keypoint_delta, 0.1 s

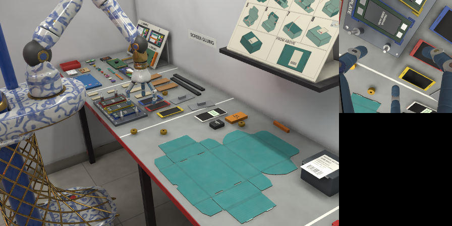R -178 718 1515, -6 100 -4, 87 7 49, 108, tips 0 -64 147, 53 31 147, -52 30 147. Base. Camera 808, -3 47 88, 100 7 0

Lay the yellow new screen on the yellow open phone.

R526499497520504512490497495t500507500i490494500m510494500 B500500500
